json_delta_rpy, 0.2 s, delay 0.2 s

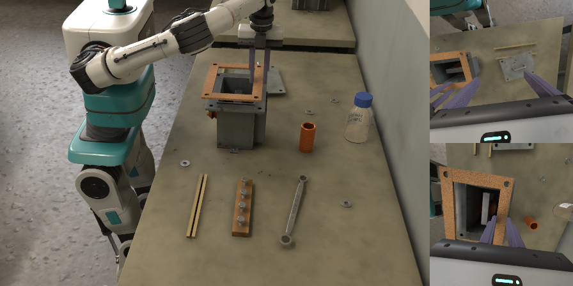R 488 -25 1106, 0 0 -100, 100 -2 0, 28. L 427 238 1234, 0 0 -100, 0 100 0, 128. Base. Camera 484 -1299 1784, -8 80 -59, 99 10 0

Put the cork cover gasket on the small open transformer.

{"right": {"position": {"x": 3.0, "y": 2.4, "z": -5.3}, "rotation": {"roll": 0.0, "pitch": 0.4, "yaw": 0.0}, "grip": 0.00}}
